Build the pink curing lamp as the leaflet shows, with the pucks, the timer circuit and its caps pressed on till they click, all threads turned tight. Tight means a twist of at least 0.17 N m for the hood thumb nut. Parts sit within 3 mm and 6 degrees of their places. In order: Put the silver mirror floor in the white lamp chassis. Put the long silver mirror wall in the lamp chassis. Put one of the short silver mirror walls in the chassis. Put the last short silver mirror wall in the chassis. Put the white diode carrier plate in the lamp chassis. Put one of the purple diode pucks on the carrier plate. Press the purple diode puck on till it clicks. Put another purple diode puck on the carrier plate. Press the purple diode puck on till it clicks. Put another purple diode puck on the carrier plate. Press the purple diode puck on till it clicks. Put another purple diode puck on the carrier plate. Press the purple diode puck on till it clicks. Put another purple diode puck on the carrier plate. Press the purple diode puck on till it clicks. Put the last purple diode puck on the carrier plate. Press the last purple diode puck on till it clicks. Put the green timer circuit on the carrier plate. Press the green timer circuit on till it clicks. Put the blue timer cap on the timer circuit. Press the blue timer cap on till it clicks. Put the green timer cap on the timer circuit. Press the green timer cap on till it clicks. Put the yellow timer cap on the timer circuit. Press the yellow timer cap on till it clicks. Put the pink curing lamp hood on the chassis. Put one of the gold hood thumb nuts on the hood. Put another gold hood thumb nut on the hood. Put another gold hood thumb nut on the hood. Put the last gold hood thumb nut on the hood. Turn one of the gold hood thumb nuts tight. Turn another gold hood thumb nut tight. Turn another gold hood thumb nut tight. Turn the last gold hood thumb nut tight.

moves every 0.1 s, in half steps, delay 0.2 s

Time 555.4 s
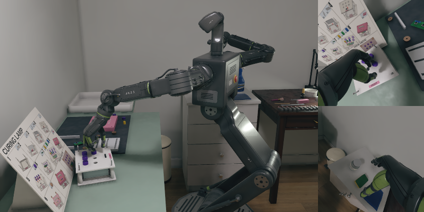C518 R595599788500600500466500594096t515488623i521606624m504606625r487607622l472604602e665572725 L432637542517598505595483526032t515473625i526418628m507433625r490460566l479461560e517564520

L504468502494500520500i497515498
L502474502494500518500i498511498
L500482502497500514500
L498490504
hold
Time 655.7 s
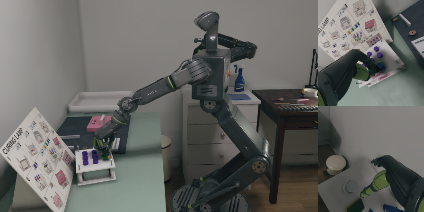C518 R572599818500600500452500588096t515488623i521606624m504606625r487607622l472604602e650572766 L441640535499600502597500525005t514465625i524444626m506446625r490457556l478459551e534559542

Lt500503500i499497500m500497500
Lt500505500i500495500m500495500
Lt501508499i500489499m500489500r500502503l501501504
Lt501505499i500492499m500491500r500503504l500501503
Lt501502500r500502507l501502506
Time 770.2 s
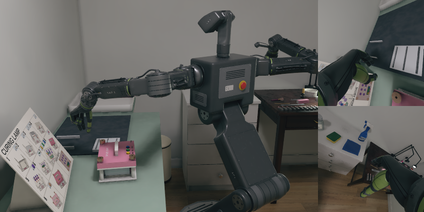C518 R671599729500600500519500598096t515488623i521606624m504606625r487607622l472604602e699571639 L415627566499600500572501430033t515477625i524429626m506429625r490460566l478461559e498565517

L473498506500478500500
L461498509500468500500
L453500510500462500500
L445500511500454500500
L437498513500446500500
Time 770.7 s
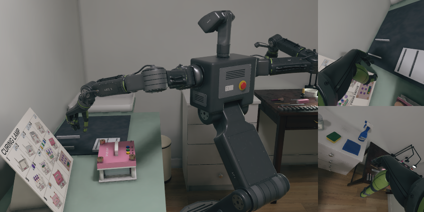C518 R671599729500600500519500598096t515488623i521606624m504606625r487607622l472604602e699571640 L407627567500600500585500448036t515479625i524428626m506428625r490460566l478461559e492559521

L430498516500440500500e440476545
L424498516500436500500e436500545
L423498513500434502500
L425498514500434502500
L429498514500438500500
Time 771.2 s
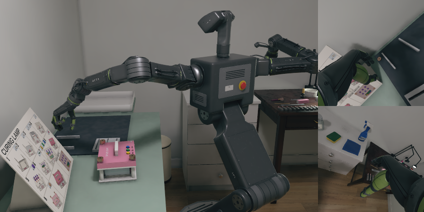C518 R671599729500600500519500598096t515488623i521606624m504606625r487607622l472604602e699571639 L388627571501600500600499502036t515479625i524428626m506428625r490460566l478461559e475555533

L435500512500444500500
L447514509500454500500
L459532509500462502500
L473554506498476502500
L488570505498488500500
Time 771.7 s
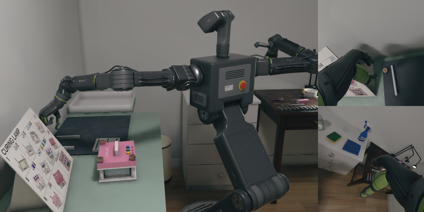C518 R671599729500600500519500598096t515488623i521606624m504606625r487607622l472604602e699571639 L372631573500600501588499548036t515479625i524428626m506428625r490460566l478461559e460569547

L496564504
L500548502
L500524502
hold
hold
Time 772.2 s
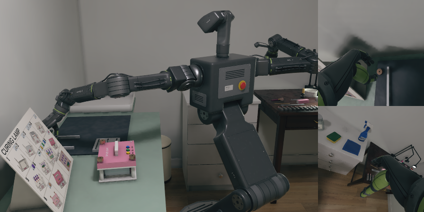C518 R671599729500600500519500598096t515488623i521606624m504606625r487607622l472604602e699571639 L370646574501600501585499553036t515479625i524428626m506428625r490460566l478461559e457575552

hold
L500498502
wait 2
L502518504500498500500
L501538508500496500500
L499540508
L500530504
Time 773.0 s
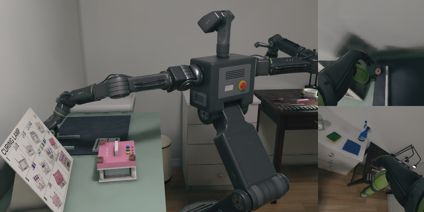C518 R671599729500600500519500598096t515488623i521606624m504606625r487607622l472604602e699571639 L370650574501600501584499554036t515479625i524428626m506428625r490460566l478461559e456577553

L500526502
L500522502t500494500i500506500m500505500
L500512502
Lt500494500i500506500m500505500
Lt500495500i500506500m500505500
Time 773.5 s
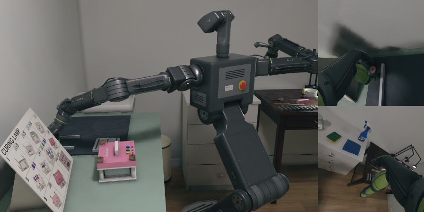C518 R671599729500600500519500598096t515488623i521606624m504606625r487607622l472604602e699571639 L370657574501600501584499554027t515475625i524433626m506432625r490460566l478461559e455580555

L502498502t500495500i500506500m500505500
Lt500495500i500506500m500505500
Lt500500499i500501500
Lt501492498i499504499m500503499r500500499
Lt501485495i498506497m500505497r500500497l501500497
